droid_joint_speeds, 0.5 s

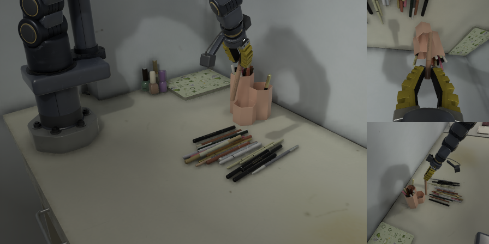R joints -33 12 -11 26 69 18 -106, 230 363 191, -30 47 -83, -95 -24 20, 9. Camera 913 -201 501, -76 45 -47, 53 85 -4

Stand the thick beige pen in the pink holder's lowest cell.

[-0.10, 0.04, -0.05, -0.07, -0.12, 0.01, -0.44, 0.91]
